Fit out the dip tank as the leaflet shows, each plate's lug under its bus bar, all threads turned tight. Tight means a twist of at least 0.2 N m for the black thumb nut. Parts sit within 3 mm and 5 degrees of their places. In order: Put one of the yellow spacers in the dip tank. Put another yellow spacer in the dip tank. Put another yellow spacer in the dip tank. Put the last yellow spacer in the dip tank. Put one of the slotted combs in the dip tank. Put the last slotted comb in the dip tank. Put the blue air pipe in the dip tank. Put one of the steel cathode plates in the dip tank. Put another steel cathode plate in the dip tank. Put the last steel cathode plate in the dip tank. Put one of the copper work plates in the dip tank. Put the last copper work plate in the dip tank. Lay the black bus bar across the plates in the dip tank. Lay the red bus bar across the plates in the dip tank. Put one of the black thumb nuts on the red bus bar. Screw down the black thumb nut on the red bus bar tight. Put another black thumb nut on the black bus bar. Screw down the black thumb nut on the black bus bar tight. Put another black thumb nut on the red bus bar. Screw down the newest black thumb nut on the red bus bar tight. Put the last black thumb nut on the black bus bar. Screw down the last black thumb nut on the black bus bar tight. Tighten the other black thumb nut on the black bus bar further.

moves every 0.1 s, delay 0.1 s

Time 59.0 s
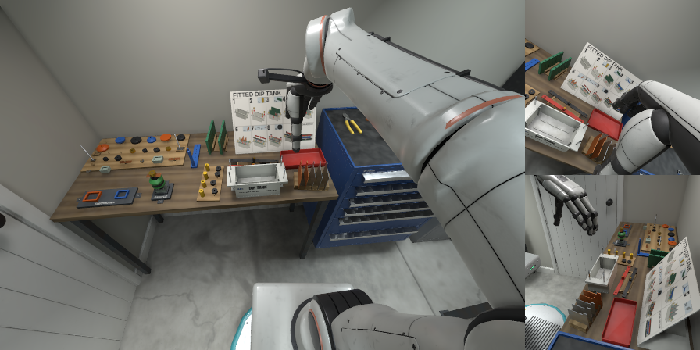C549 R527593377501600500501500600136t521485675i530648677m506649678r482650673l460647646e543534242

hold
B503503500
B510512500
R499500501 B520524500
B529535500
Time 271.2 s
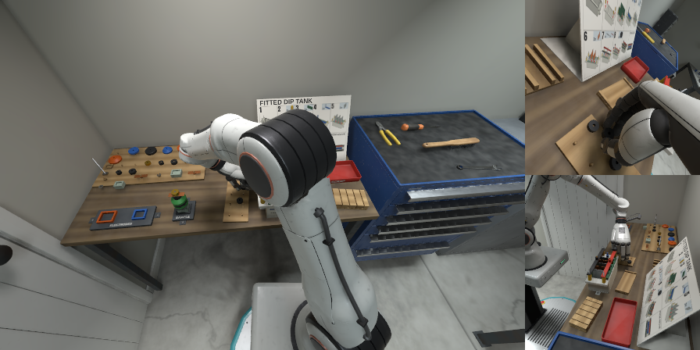C549 R483662381500600500594500535015t522548676i533586678m508583678r487557585l470557577e510546296

R503448495500490500500t501523492r499501497l500501497
R505457491500481500500
R507470487500473500500
R509479485500467500500r500502498l500501498
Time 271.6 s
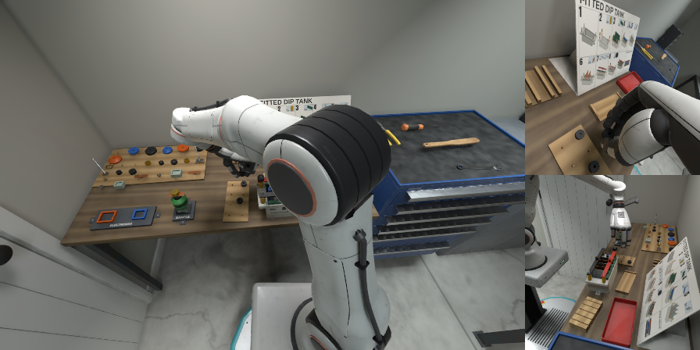C549 R484641379500600500587500549015t521548676i533586678m508583678r486558581l469558574e520539284

R509484484500465500500
R509488484500464500500
R509490486501464501500
R510490487501465501500
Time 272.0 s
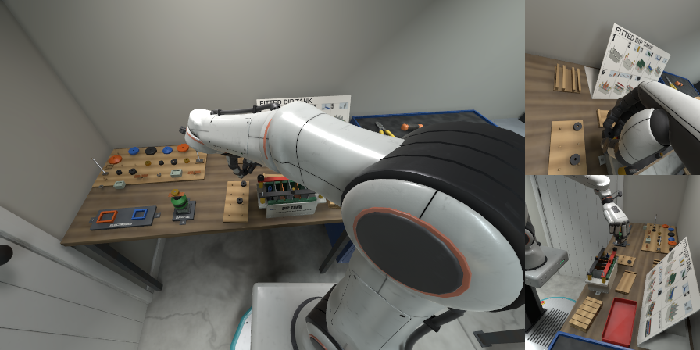C549 R487634373500600499557500582015t521548676i533586678m508583678r486560580l469559572e535532267

R509491488500466501500
R508493490500470501500
R507495492500476501500
R506496493500478501500
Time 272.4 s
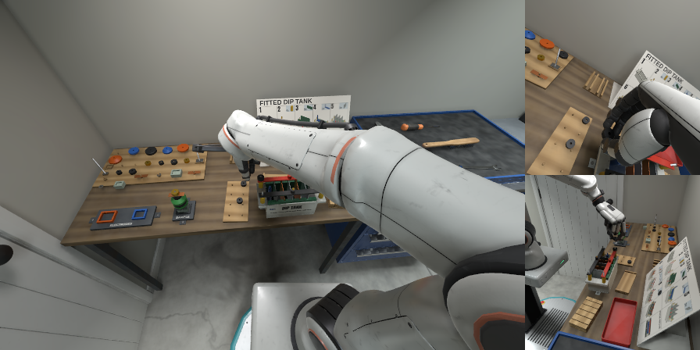C549 R491631367500600500502500600015t521548676i533586678m508583678r486560579l469559572e546532252

R505497495500479501500
R505498496500481501500
R505498496500482501500
R506498495500482501500
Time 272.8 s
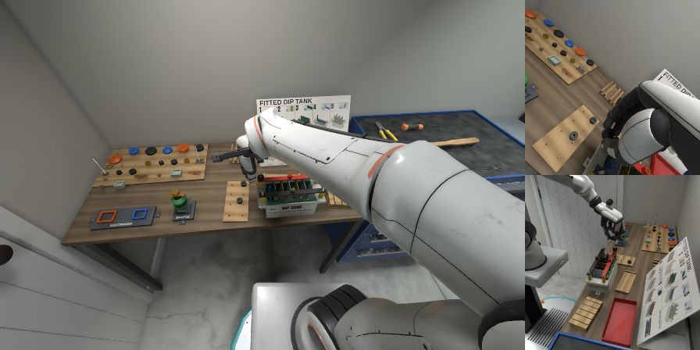C549 R493630365501600500471500596015t521548676i533586678m508583678r486560579l469559572e547533246

R505498495499482501500
R505499496499481501500
R505499497500481500500
R505499496500481500500
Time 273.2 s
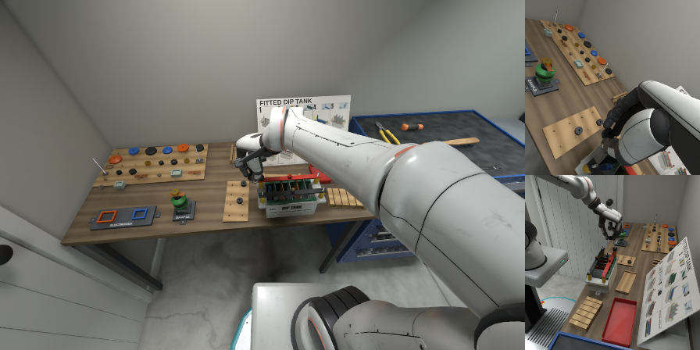C549 R494629363501600500445500583015t521548676i533586678m508583678r486560579l469559572e545533245

R505500495499478501500
R505501496499475501500
R506501496499474501500
R507501495499471500500
